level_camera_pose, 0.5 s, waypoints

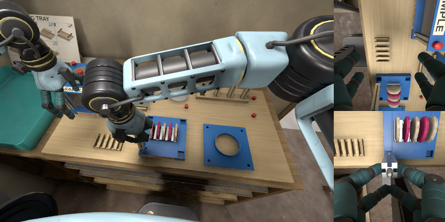R -90 392 201, 2 99 13, 99 -1 -12, 15, tips 19 -15 130, 19 16 130, -19 5 126, -19 -5 126. L -282 352 293, 0 100 1, 13 -1 99, 86, tips 19 51 131, 19 -51 131, -19 -51 131, -19 51 131. Base. Head 7 54. Camera 1457, 0 81 59, 100 0 0
R477598300502599513599499488015t500500500i500500500m500500500r500500500 L430588323500600501513499599086t500500500i500500500m500500500r500500500 B500500500 E500500

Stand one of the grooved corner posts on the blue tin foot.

R477603300502599513599500489000t500518492i500470484m500483489r500517489 Lm500499500r500501500
